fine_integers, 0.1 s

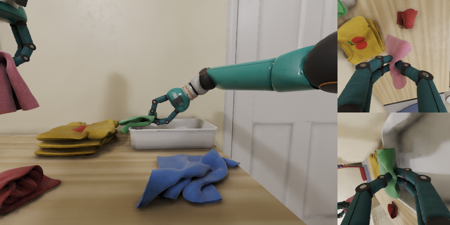R 721 57 878, 20 80 -57, -8 -57 -82, 3, tips 0 -11 145, 12 9 145, -12 10 145. L 519 367 1035, 1 -1 -100, -94 34 -1, 4, tips 0 11 143, 12 -10 145, -12 -11 146. Base. Head 0 6. Camera 185 0 950, 99 0 -10, 0 -100 0
72139,5697,87769,-21751,2028,-1737,305,0,-1069,14474,1152,884,14523,-1151,1009,14548,51935,36717,103463,-18060,25669,-165,396,0,1069,14330,1152,-999,14494,-1152,-1075,14583,0,0,0,15,1012

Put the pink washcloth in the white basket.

72121,4394,87360,-21860,1883,-1555,0,0,446,13747,1152,-82,14128,-1151,-89,14078,51931,36712,103476,-18085,25652,-156,0,0,-80,13760,1151,-110,14105,-1151,32,14146,10,-8,-1,11,1012
